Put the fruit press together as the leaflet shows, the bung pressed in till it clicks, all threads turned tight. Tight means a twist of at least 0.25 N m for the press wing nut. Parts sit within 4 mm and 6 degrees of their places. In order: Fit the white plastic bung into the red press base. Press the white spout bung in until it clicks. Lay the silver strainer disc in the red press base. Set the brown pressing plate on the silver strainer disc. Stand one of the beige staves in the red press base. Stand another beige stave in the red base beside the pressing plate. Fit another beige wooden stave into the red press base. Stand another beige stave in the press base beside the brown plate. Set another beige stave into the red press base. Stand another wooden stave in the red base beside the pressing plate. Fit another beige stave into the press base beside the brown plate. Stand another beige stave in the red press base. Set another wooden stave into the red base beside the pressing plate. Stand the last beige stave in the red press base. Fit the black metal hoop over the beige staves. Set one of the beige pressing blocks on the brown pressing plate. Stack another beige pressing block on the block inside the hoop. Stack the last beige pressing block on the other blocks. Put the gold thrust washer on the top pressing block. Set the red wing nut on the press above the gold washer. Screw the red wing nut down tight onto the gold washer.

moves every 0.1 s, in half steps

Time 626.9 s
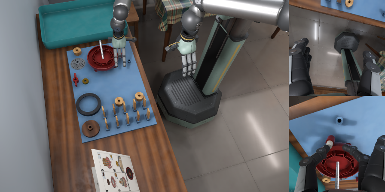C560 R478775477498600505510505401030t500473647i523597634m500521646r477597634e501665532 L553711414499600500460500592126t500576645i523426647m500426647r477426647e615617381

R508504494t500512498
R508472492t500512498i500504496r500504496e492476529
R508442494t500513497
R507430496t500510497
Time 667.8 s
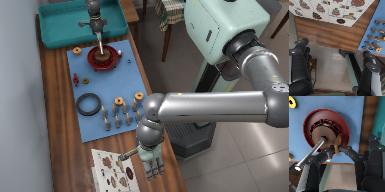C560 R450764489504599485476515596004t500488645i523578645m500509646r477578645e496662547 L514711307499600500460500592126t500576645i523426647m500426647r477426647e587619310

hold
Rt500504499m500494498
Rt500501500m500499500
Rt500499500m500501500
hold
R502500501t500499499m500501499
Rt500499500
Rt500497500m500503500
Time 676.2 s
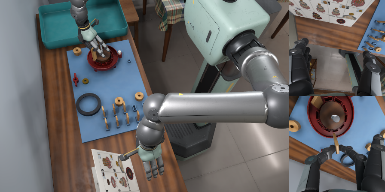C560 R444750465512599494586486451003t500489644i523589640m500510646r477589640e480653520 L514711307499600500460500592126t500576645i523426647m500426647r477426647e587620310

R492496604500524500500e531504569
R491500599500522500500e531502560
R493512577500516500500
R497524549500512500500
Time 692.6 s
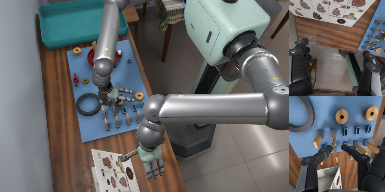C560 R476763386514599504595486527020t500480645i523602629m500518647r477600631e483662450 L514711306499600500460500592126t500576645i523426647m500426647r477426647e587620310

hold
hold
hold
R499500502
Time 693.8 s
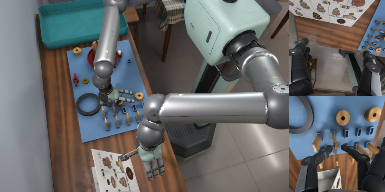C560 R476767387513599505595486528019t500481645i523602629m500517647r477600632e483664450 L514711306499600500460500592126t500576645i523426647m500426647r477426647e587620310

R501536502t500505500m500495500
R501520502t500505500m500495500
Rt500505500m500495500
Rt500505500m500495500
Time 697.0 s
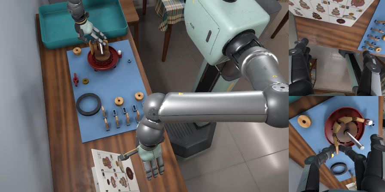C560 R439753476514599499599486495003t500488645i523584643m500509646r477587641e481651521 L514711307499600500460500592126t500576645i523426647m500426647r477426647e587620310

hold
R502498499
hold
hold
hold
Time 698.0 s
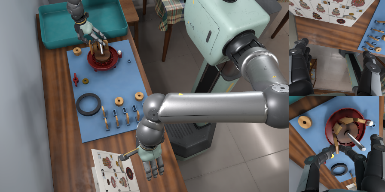C560 R439753476514599500599486495003t500488645i523584643m500509646r477587641e481652521 L514711306499600500460500592126t500576645i523426647m500426647r477426647e587620310

R504514501
R506526502
R504524501
R502516501
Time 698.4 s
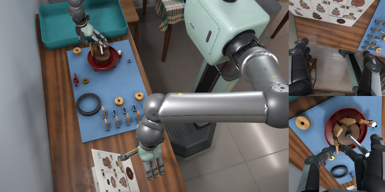C560 R439758476514599500599486495003t500488645i523584643m500509646r477587641e480654520 L514711307499600500460500592126t500576645i523426647m500426647r477426647e587620310

R502514501
R502516499
R504522499
R504524501
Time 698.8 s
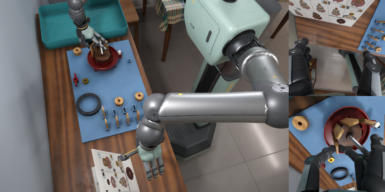C560 R440763476514599500599486495003t500488645i523584643m500509646r477587641e480656520 L514711306499600500460500592126t500576645i523426647m500426647r477426647e587620310

R502516501
hold
hold
R504500501
Rt500506497i500499500m500491496
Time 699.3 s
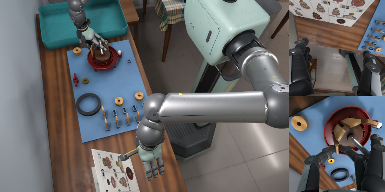C560 R440764476514599500599486495003t500489645i523584643m500509646r477587641e479657519 L514711306499600500460500592126t500576645i523426647m500426647r477426647e587620310

Rt500502499m500497499
Rt500499500i500501500m500501500r500501500
hold
Rt500499500
Rt500499500m500500499
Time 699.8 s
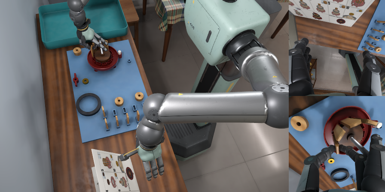C560 R440764476514599500599486495007t500487645i523585643m500511646r477587641e479657519 L514711306499600500460500592126t500576645i523426647m500426647r477426647e587620310

Rt500496500m500503500r500499501
Ri500501499m500503500
Ri500502499r500501500
Rt500499500i500509494r500508494
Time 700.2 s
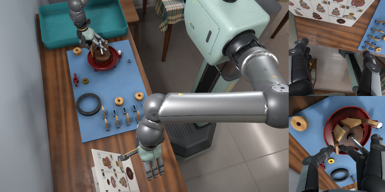C560 R440764476514599500599486495013t500484645i523586642m500514646r477587641e479657519 L514711306499600500460500592126t500576645i523426647m500426647r477426647e587620310

R502494501i500511492m500501500r500506496
R502476501i500508494r500512491
R502452501i500507495
R503426497r500505496
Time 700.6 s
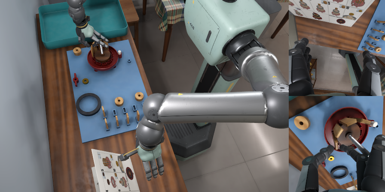C560 R440757476514599500599486495013t500484645i523594637m500515646r477598633e480655521 L514711307499600500460500592126t500576645i523426647m500426647r477426647e587620310

R506416485499500502500t500499500i500510491m500501500r500504496
R515440452499496504500i500508493r500504496
R524474420500492506500i500507494e487482457
R527500404502490509500i500504496e481490443
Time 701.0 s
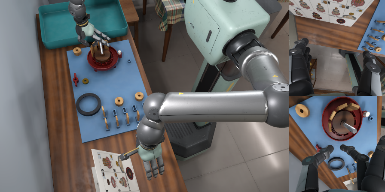C560 R443747464510600500600490499015t500483645i523601631m500515646r477602630e480649518 L514711307499600500460500592126t500576645i523426647m500426647r477426647e587620310

R526510399500490508500t500499500i500504497m500501500e480500438
R528514400498490508500e481506434
R529514402499490510500i500501499m500501500
R527512402499490510500
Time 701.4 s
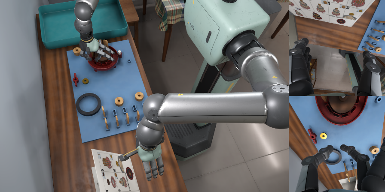C560 R448750442503600501600497507016t500482645i523602629m500516646r477602629e477649505 L514711306499600500460500592126t500576645i523426647m500426647r477426647e587620310

R527512402498490508500t500499500m500501500
R527514402498490508500
R527514402497490510500t500499500m500501500
R527514402497490510500e499508413
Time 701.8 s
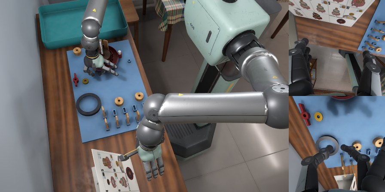C560 R454754420497600499599503515018t500481645i523602629m500517646r477602629e475652488 L514711306499600500460500592126t500576645i523426647m500426647r477426647e587620310

R527514404497490510500t500499500m500501500e504506410
R526514406497490510500
R529514404497490510500t500499500m500501500
R526512406497490510500
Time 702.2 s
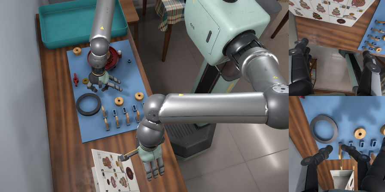C560 R459757399490599498597510522020t500481645i523602629m500518647r477602629e477653469 L514711306499600500460500592126t500576645i523426647m500426647r477426647e587620310

R526514407497490510500
R522522421498492508500
R518528443498494506500
R510518470497496503500
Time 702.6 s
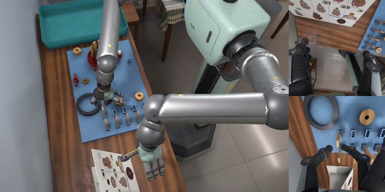C560 R463762383485599496595515527020t500480645i523602629m500518647r477602629e482658453 L514711306499600500460500592126t500576645i523426647m500426647r477426647e587620310

hold
R501498504
hold
hold
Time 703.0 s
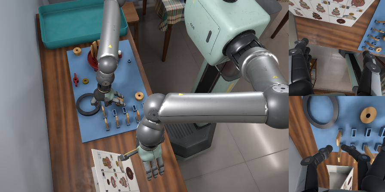C560 R463762383485599495595516527020t500480645i523602629m500518647r477602629e482659453 L514711306499600500460500592126t500576645i523426647m500426647r477426647e587620310

hold
R501500502
R499500504
hold
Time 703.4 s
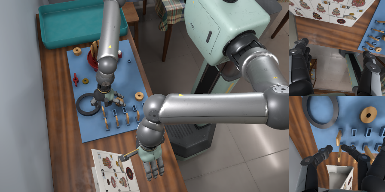C560 R463763383485599495595516527020t500480645i523602629m500518647r477602629e482659453 L514711306499600500460500592126t500576645i523426647m500426647r477426647e587620310

hold
hold
hold
R501514504502500501500
R501532504t500502500m500498500
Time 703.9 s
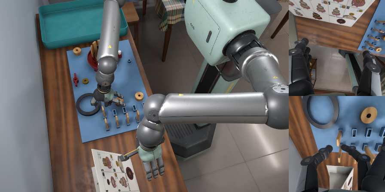C560 R463764383485599496595515527020t500480645i523602629m500518647r477602629e482660452 L514711306499600500460500592126t500576645i523426647m500426647r477426647e587620310

R501540502502498501500t500505500m500495500
R501536502
R501520502t500505500m500495500
Rt500505500m500495500
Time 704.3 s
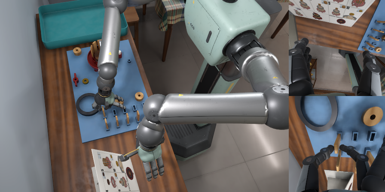C560 R463771383485599497595515528011t500485645i523602629m500514647r477602629e483665450 L514711306499600500460500592126t500576645i523426647m500426647r477426647e587620310

Rt500505500m500495500
Rt500505500m500495500
Rt500501500m500497499
Rt500504498i500498502m500492496r500498502
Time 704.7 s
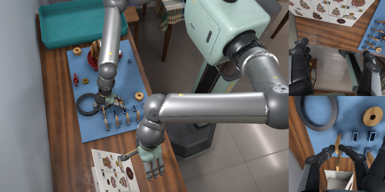C560 R463771383485599497595515528006t500488645i523602629m500511647r477602629e483664450 L514711306499600500460500592126t500576645i523426647m500426647r477426647e587620310

Rt500507496i500494505m500488494r500495504
R501496502t500508496i500494505m500487494r500494505
R501478502t500509496i500494505r500494505
R501454502i500494505r500494505
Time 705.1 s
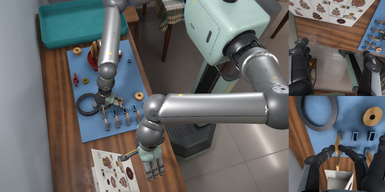C560 R463770383485599497595515528004t500488645i523597634m500510646r477597634e482663451 L514711306499600500460500592126t500576645i523426647m500426647r477426647e587620310

R503432505i500493505r500493505e500454506
R501420511i500493505r500493504
R504428538500498500500i500494504m500487494r500493504
R506448568500494500500i500494504r500493504
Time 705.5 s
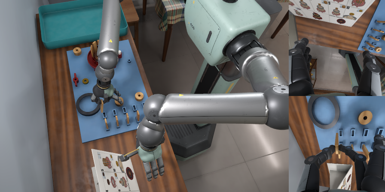C560 R463755386485599497594516529003t500489644i523589640m500510646r477588639e481653456 L514711306499600500460500592126t500576645i523426647m500426647r477426647e587620310

R505472593500492500500r500493504
R505490603500492500500r500493504
R506498605500492500500i500499500r500493503
R507496604500492500500e490488595
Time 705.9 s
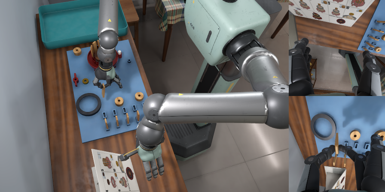C560 R464751407484599495592516534003t500489644i523585643m500510646r477580644e476648477 L514711306499600500460500592126t500576645i523426647m500426647r477426647e587620310

R509496602501492498500e497488595
R509496602501492498500i500497501e502492598
R506498605500492500500e507498602
R506498605500492500500i500495502e514500599
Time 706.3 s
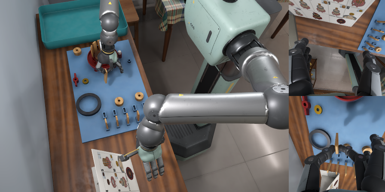C560 R465751429485599494590516540003t500489644i523582643m500510646r477577645e476646499 L514711306499600500460500592126t500576645i523426647m500426647r477426647e587620310

R506498605500492500500i500496502e522502601
R508498604500492500500e528506601
R508496604500492500500e536510603
R507496604501492498500e542522603
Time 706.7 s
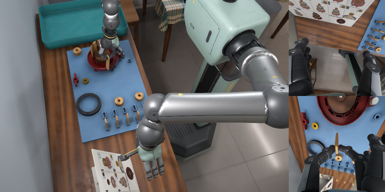C560 R467750451485599493588516546003t500489644i523578645m500510646r477577645e482647523 L514711306499600500460500592126t500576645i523426647m500426647r477426647e587620310

R507498604501492498500e551536608
R507498602500492500500
R507496604502492501500
R506498597502492501500
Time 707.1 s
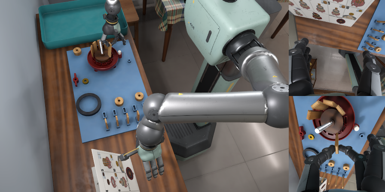C560 R468750474487599492585516551003t500489644i523578645m500510646r477577645e496655546 L514711307499600500460500592126t500576645i523426647m500426647r477426647e587620310

R506514576500494500500
R505526551500496500500
R504520524
R500506506
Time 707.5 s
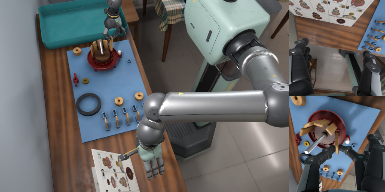C560 R468754486487599491583516554003t500489644i523578645m500510646r477577645e505661556 L514711307499600500460500592126t500576645i523426647m500426647r477426647e587620310

hold
hold
hold
hold
